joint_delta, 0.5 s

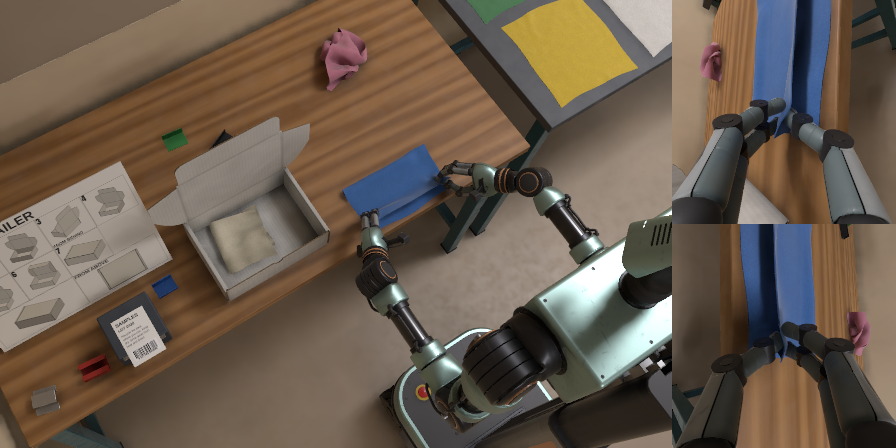R joints -7 -4 97 39 -49 -33, 530 -94 830, 66 51 -55, 64 1 77, 0, tips 0 -7 146, 12 5 147, -12 3 147. L joints -8 -1 98 40 -48 -30, 531 118 829, 67 -49 -56, -64 -1 -77, 0, tips 0 6 147, 12 -6 147, -12 -5 148. Torso joints 761. Base. Camera 63 644 2476, 28 -25 -93, -54 -84 6

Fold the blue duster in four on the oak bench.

R497499516487487514523t500486499i500514499m500516499 L494499516494492508523t500516499i500487499m500486499 B500500500
